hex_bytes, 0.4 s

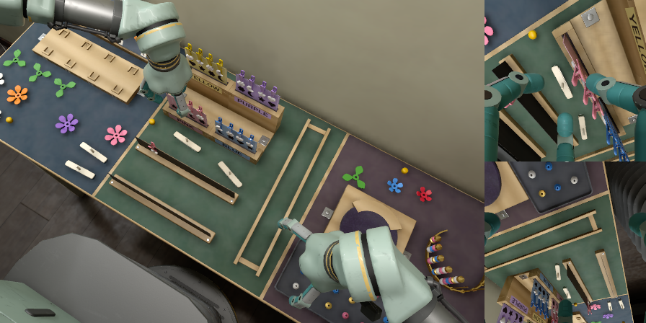R 140 699 83, -11 98 14, -99 -9 -14, 135, tips 0 -76 146, 65 37 147, -65 38 146. L -130 760 437, -3 100 2, 50 0 87, 47, tips 0 32 146, 27 -16 147, -27 -16 146. Base. Camera 897, 3 93 36, 100 -3 0

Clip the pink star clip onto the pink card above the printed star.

8038067FD8008008000C28008008008008008008008008008123C18D28047B4803A9B800800800800800800800800800800800800
